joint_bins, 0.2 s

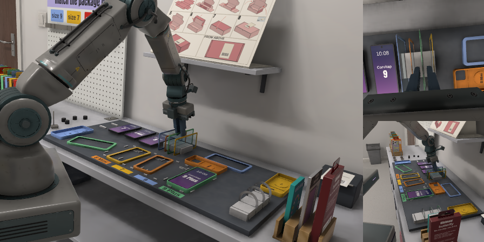R joints -7 40 24 95 -29 34 22, 613 248 851, 25 11 -96, 41 -91 0, 14. Torso joints 453. Base. Camera 16 -801 1223, 48 84 -26, 88 -47 9

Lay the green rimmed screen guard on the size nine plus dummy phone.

128 128 128 128 128 128 128 0 128 128 128 128
